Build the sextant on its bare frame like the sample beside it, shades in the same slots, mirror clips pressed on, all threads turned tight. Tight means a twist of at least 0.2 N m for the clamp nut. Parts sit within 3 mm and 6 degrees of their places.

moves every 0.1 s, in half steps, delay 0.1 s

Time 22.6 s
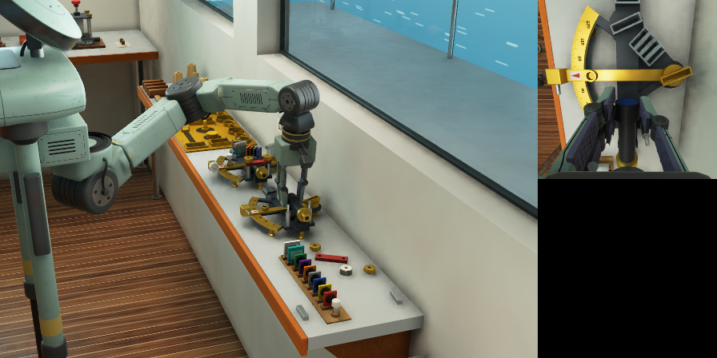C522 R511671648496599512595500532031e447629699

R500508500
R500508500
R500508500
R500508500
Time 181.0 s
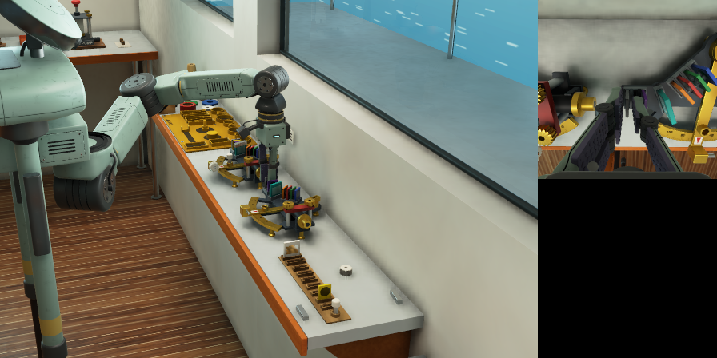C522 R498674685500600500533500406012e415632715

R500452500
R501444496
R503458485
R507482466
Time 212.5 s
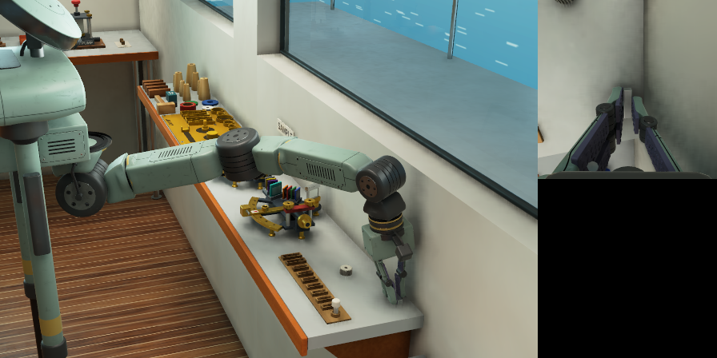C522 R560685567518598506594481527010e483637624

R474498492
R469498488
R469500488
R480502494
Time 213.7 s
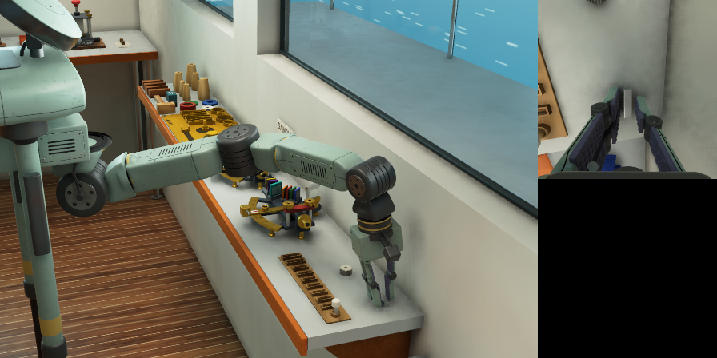C522 R553685564514599504595486527019e483636628

R504502501493500524500
R502502501497500515500
hold
R500500500500500500500
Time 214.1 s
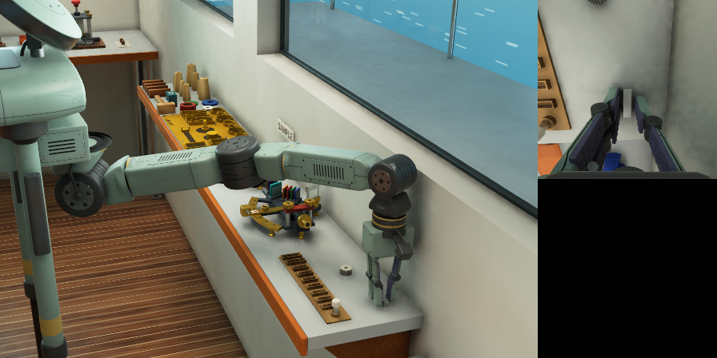C522 R554686564500600500596500527019e482639618

hold
R500500500500500500481
hold
hold
hold
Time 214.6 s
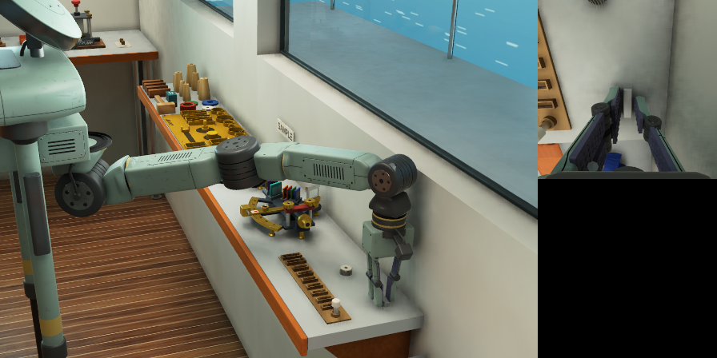C522 R554686564500600500596500527016e482639618

hold
hold
hold
hold
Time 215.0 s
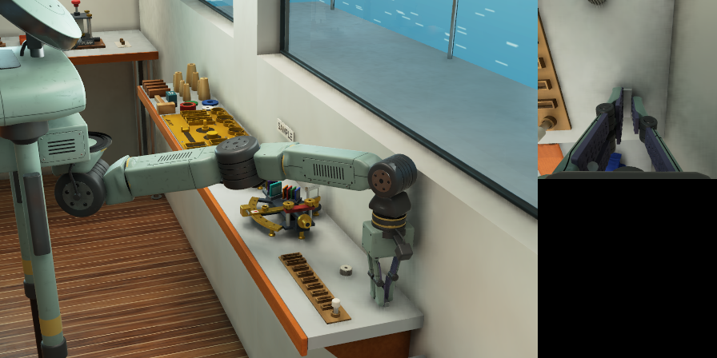C522 R554686565500600500596500527010e482639618

R500486500
R499470502
R494444513500504500500
R486422527500510500500
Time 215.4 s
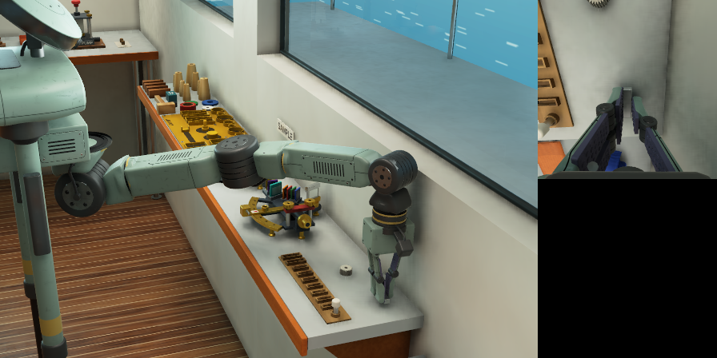C522 R554683565500600500596500527010e482638617

R473414557500516500500
R460422582500524500500
R452448605499530502500
R446472613501534503500
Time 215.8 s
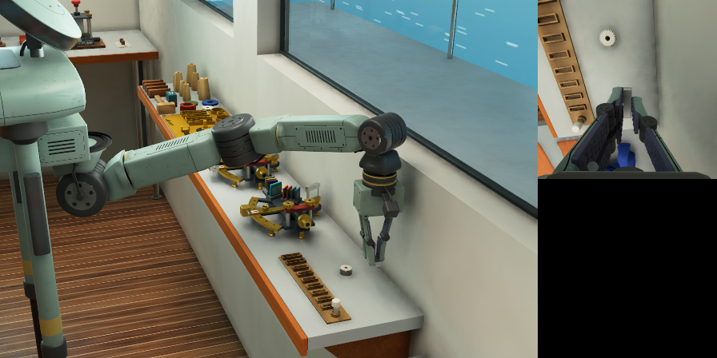C522 R548666575501600500599499516010e480629631

R443490621501536503500
R440498622501536503500
R441502624501536503500
R443502621501536503500
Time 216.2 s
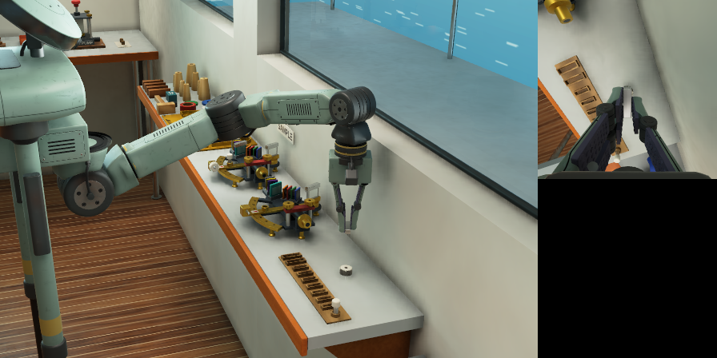C522 R537662600501600500600499491010e474626661

R442500623501536503500
R442500623501536503500
R441502620501536503500
R441502620501536503500e415500587
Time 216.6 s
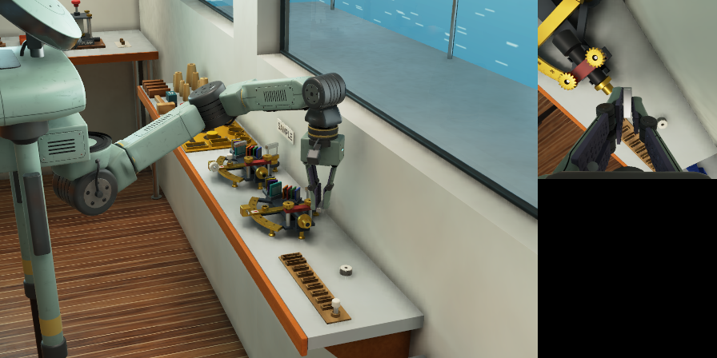C522 R525662625501600500594499466010e461628684

R441502620501536503500e412500578
R443500621501536503500e412508571
R445502618499534502500e406500562
R445502615499534502500e406500554
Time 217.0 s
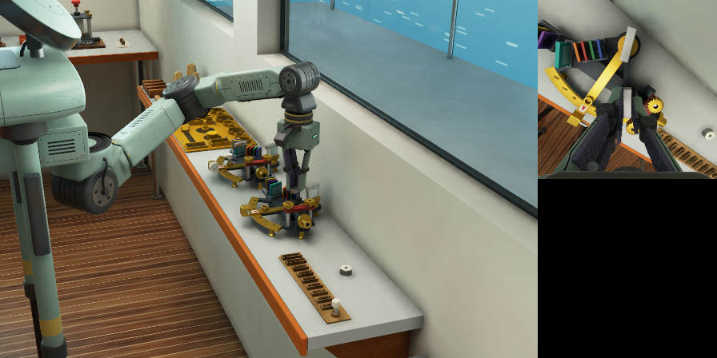C522 R513663650500600500582500442010e443629702

R454506595502528501500e421502540
R467512569502522501500e437494524
R482518541502512501500e460492512
R490518518e483502507
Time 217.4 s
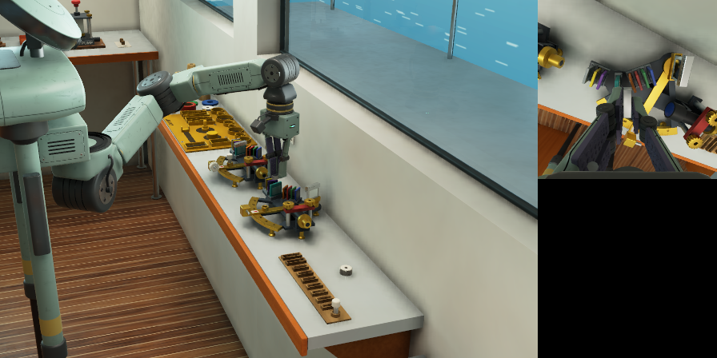C522 R503664670500600500568500427010e426629710

R498516506500502500500e495504504
R502510501e499504502
R500504500
hold
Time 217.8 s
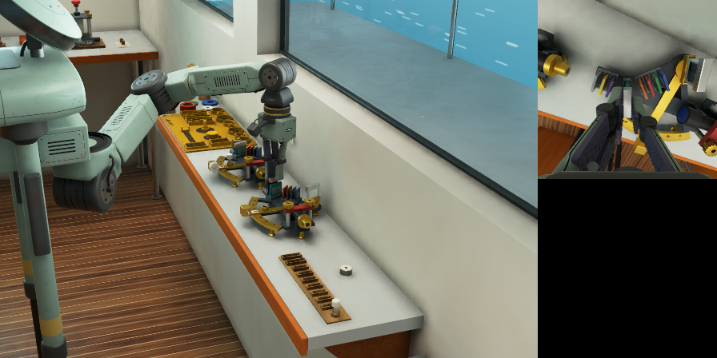C522 R502667673500600500566500425010e424629712

R500500500
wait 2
R500502500
R498504499
R498504499
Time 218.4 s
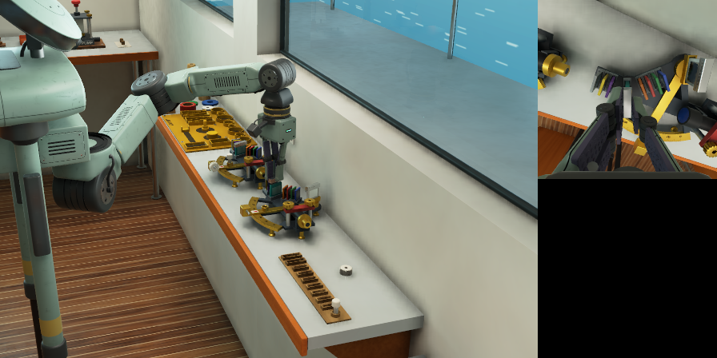C522 R502668673500600500566500425010e424629712

R500506500
R500508500
R500510500
R500510500
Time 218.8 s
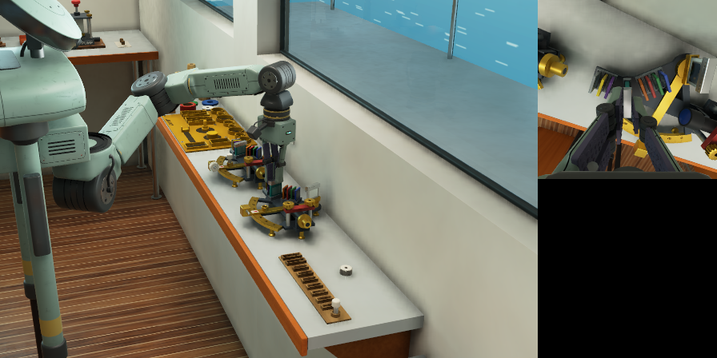C522 R502669673500600500566500425010e423630712

R500510500
R500510500
R500510500
R500512500
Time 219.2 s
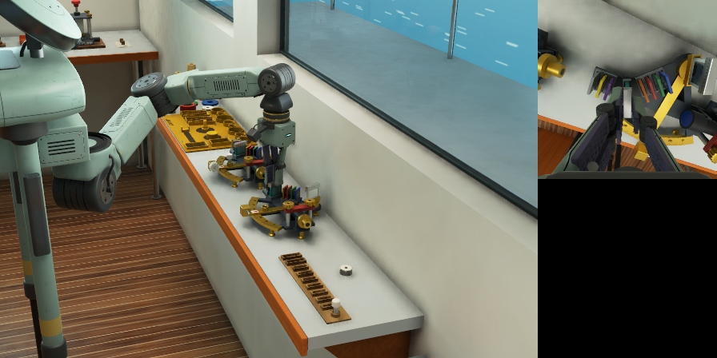C522 R502670672500600500566500425010e423631712

R500510500
R500500500
hold
hold
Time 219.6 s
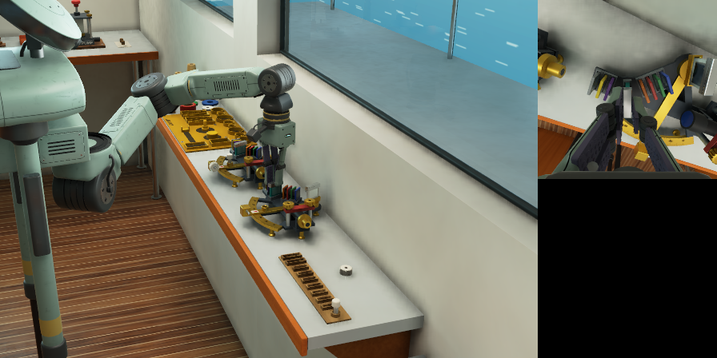C522 R502670673500600500566500425010e423631712

hold
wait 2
R500502500500500500510
R500502500500498500504
hold
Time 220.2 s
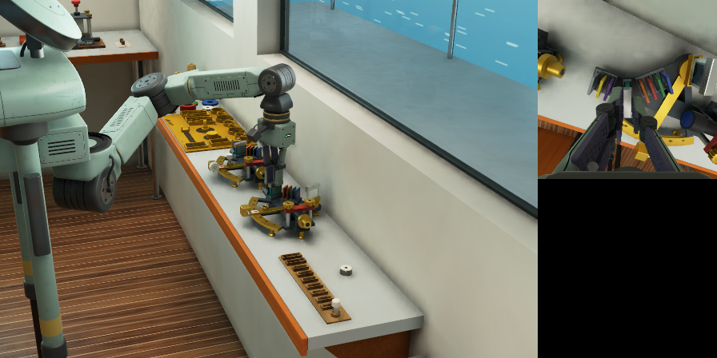C522 R502670673500600500566500425012e423631712

R500500500500500500500
hold
R500488500
R500472500
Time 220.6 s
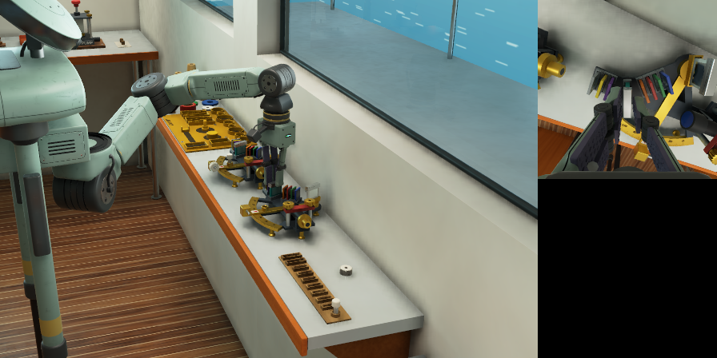C522 R502670673500600500567500425014e423631712

R500460500
R500460500
R500472500
R500488500
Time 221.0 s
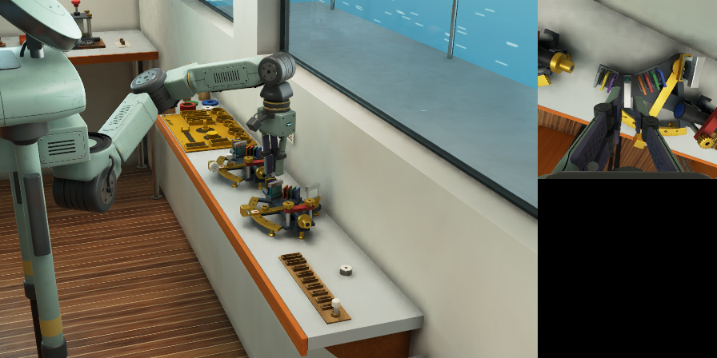C522 R502663673500600500567500426014e424628711

hold
hold
hold
B499497499
B497492497
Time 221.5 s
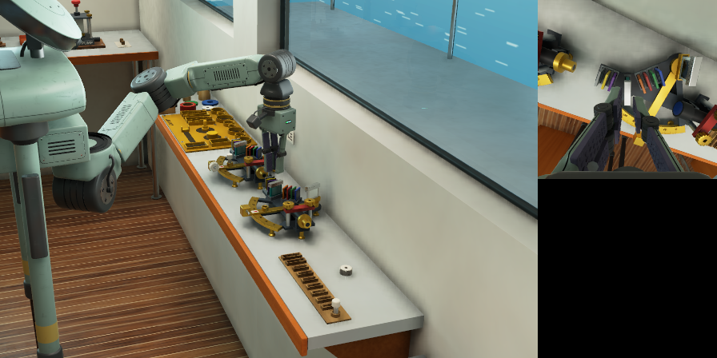C522 R502662673500600500567500425014e424627711

B494486496
B492481494
B490476492
B488472491
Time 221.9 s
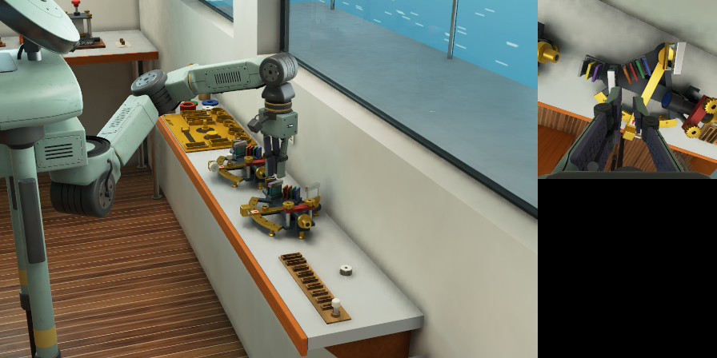C522 R503662664500600500566500425014e425627704

B487468490
B485465489
B484462487
B483460486
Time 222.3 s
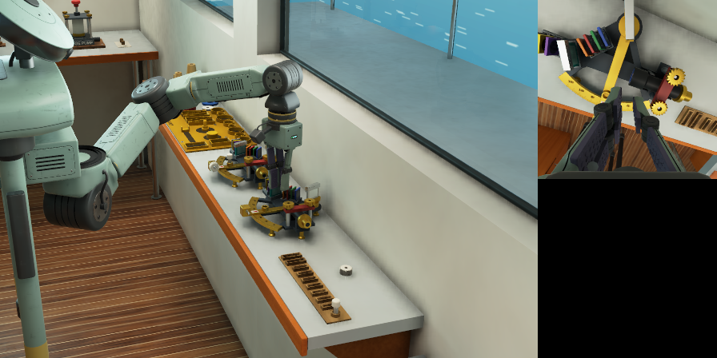C522 R505662644500600500563500423014e428627688

B483458486
B482456486
B481456486
B481457486
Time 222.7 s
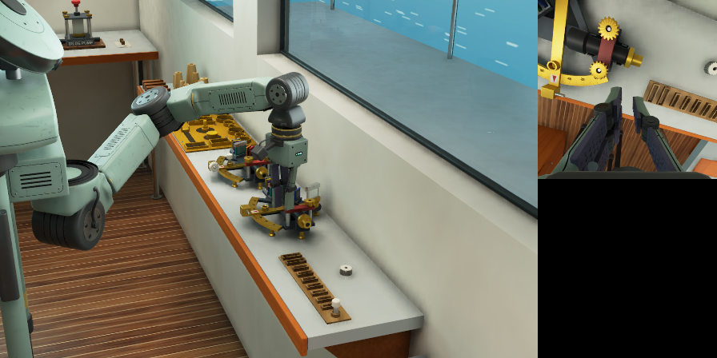C522 R507662617500600500560500420014e432627665

B481457486
B483458486
B484460486
B484463488
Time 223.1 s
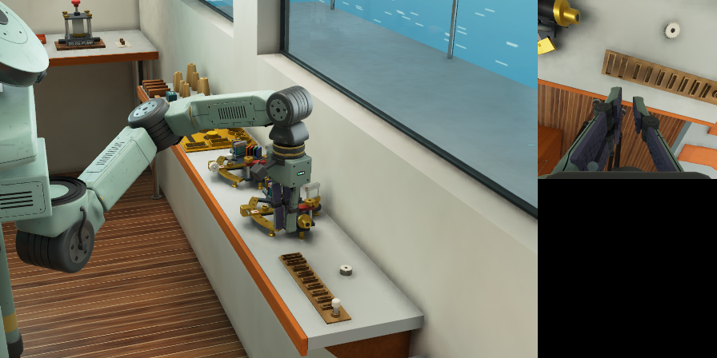C522 R507662591500600500557500418014e435627641

B485465489
B487469490
B489473491
B491478492
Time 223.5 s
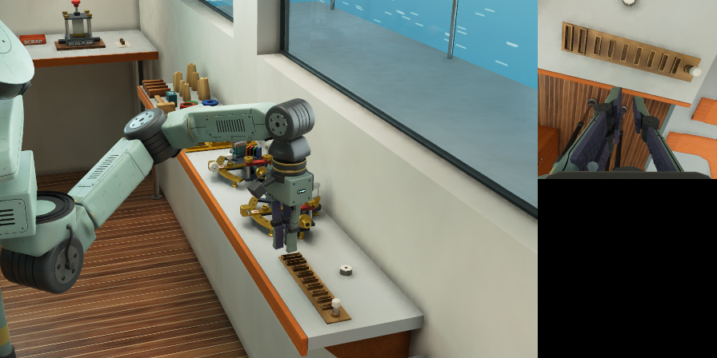C522 R507662570500600500554500416014e436627622

B493482494
B495487496
B497492498
hold
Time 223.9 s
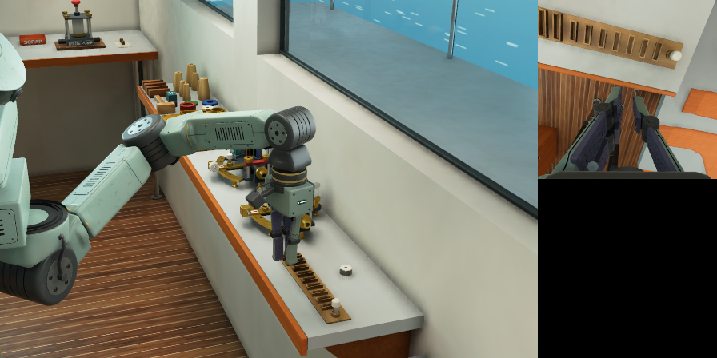C522 R507662560500600500553500415014e437627612

hold
hold
hold
hold
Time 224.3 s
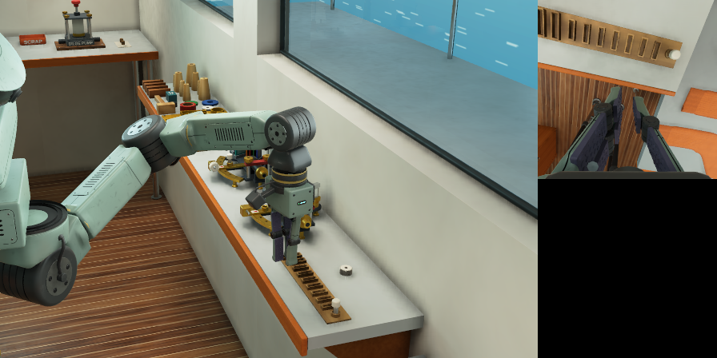C522 R507662560500600500553500415014e437627611

R507502507498490503524
R515504517495478507500
R527510535490458510500
R539518549486438513500
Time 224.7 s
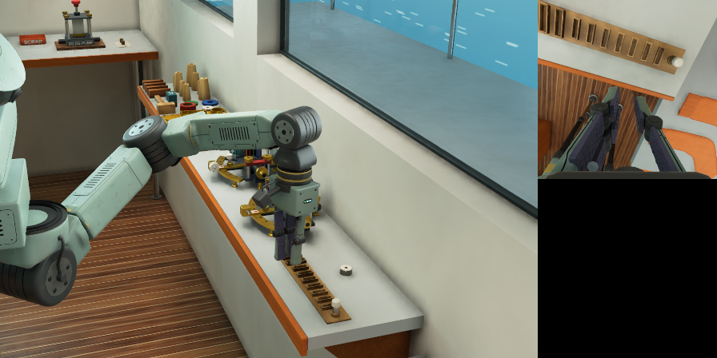C522 R509663562497600498561500421024e438627611

R552524562480422515500
R557528569475414515500
R561532574473408511500
R559532573472410505500
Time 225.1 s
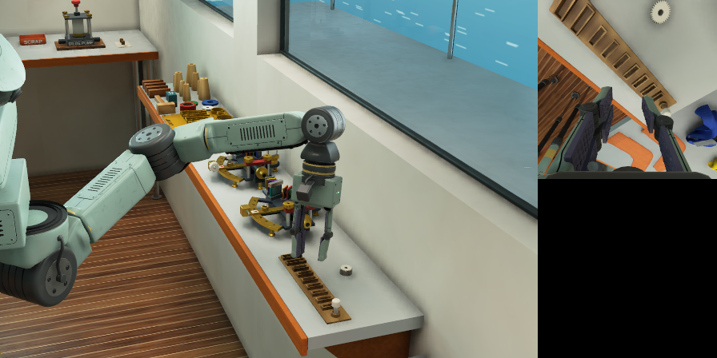C522 R520668576493597478595500468038e440631611

R559532573473412501500
R559530570473414496500
R551528560477426494500
R538524543484444491500
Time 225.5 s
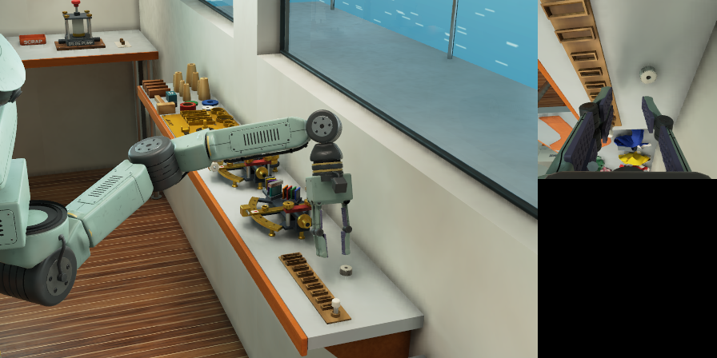C522 R532674590512591460595501530038e438639615

R523518526490466493500
R511512512496484495500
hold
R500502500
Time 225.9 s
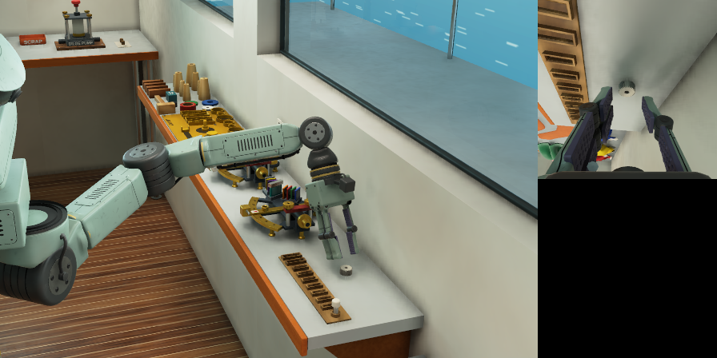C522 R537678595524588458587500550038e434644618

hold
hold
R502510494
R504520488
R505526486
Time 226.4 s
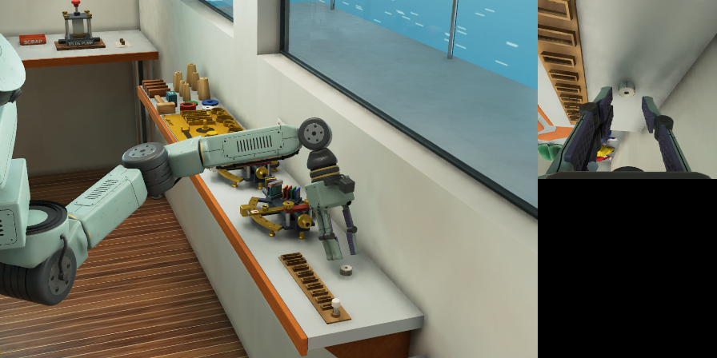C522 R537679595524588458587500550038e434644618

R506524487
R504516491e503502499
R503508495e498494499
R500502500e500496500
